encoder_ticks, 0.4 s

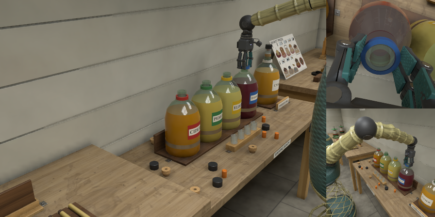R joints 155 51 6 90 -53 -69 10, 702 -622 315, 1 0 -100, 11 99 0, 54. Torso joints 562. Base. Camera 6 1119 770, 55 -75 -36, -81 -58 -3
3811,2632,2117,3072,1448,1259,2166,54,562,0,0,2048

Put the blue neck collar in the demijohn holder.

3798,2634,2111,3080,1444,1281,2170,67,562,0,0,2048
